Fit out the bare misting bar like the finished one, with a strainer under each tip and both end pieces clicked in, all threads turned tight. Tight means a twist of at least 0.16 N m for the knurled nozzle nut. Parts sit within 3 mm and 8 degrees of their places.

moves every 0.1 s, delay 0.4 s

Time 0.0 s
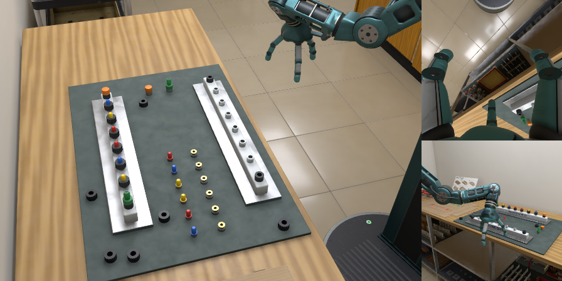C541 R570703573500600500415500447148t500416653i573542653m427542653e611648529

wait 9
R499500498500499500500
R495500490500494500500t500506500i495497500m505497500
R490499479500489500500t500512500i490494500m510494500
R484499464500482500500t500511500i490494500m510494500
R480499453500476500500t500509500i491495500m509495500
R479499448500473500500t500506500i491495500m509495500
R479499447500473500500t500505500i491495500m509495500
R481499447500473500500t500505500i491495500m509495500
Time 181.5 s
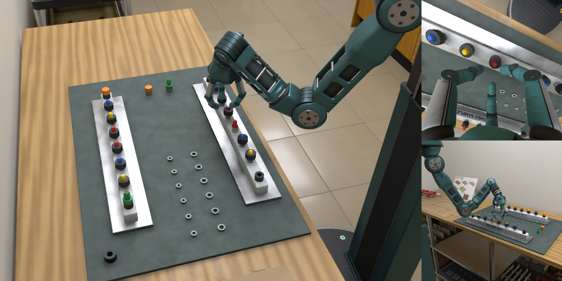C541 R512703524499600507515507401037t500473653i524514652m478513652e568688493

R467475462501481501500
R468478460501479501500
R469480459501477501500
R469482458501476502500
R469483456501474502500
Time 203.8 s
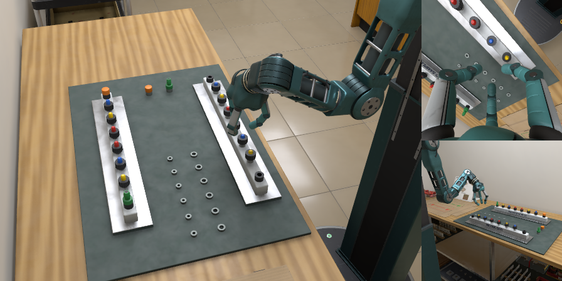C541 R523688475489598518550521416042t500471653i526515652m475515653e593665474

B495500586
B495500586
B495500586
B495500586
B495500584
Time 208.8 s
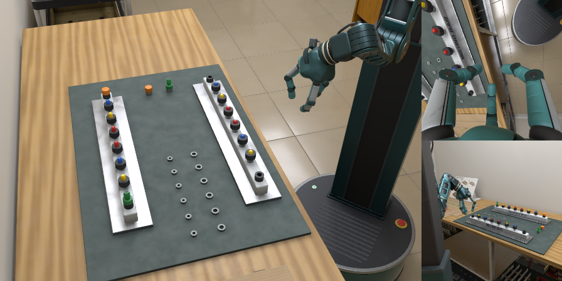C541 R566688503482598511585521451042t500471653i526515652m475515653e628665535

R489506492498500498500t500504499i495497499m505497499
R480510486497500496500t500501500i499499500m501499500
R473514481495499494500
R466518477494499492500
R462520475493499492500
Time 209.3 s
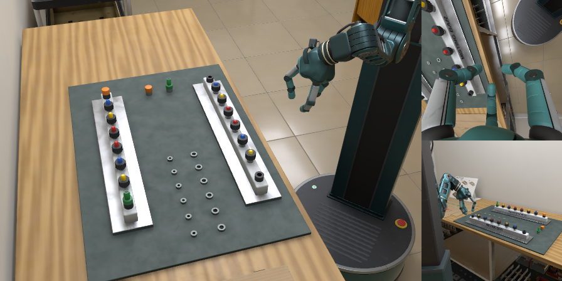C541 R566688504482598511585521451042t500471653i526515652m475515653e627664535

R460519473492499492500
R460518473492499492500
R463516475493499492500
R467513477494499493500
R474508482495500495500
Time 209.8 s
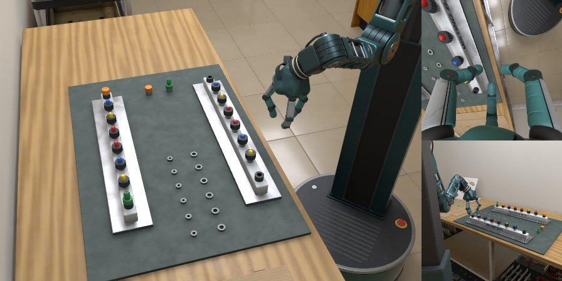C541 R551697493495600502587506451038t500472653i524514652m476514652e615659527

R482506488496497497500
R490508493499481499500
R497511496501464501500
R500514498502456502500
R500515499502456502500
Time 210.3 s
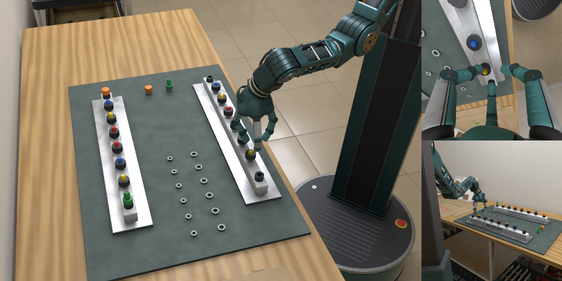C541 R534704481508599491587488452039t500472653i524514652m476514652e595646517

R500513499501461502500
R499509499501468502500
R500505500501481501500
hold
hold
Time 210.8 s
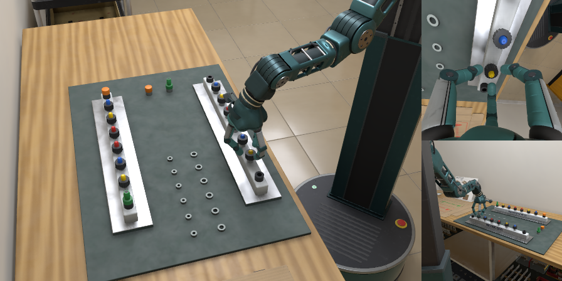C541 R530711478513599499599487509039t500472653i524514652m476514652e594646518

hold
R500500500500501500500t500503500i498499500m502499500
R500500500500503500500t500505500i496498500m504498500
R500500500499504500500t500505500
R500500500500503500500t500505500i496498500m504498500
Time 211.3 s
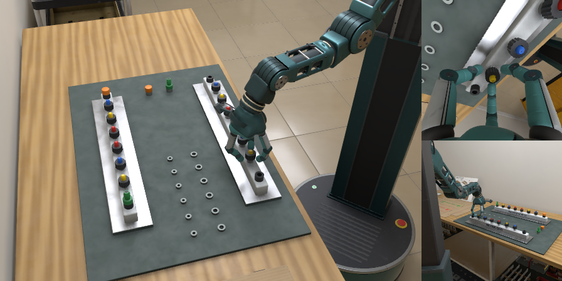C541 R530713478511599504592488539039t500472653i524514652m476514652e594647519

R500500501500503500500t500505500i496498500m504498500
R500500500500504500500t500505500i496498500m504498500
R500500500500506500500t500501500i499500500m501500500
R501500500499512499500t500505497i493496496m507496496
R501500501498530498500t500511495i486492493m514492493
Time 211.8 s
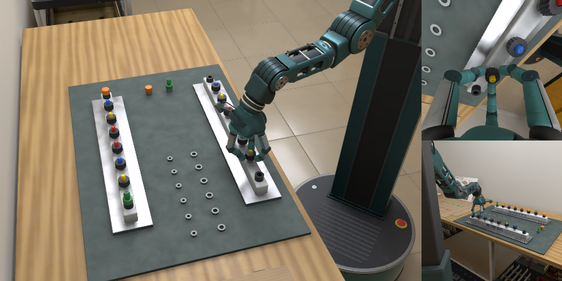C541 R530713478511599503593488534028t500479653i520512652m480511653e594647519

R501500502498548498500t500513494i484491492m515491492
R501500502498557498500t500514494i484491492m516491492
R501500502498559498500t500514493i484490491m516490491
R502500501497559498500
R502500501496560498500
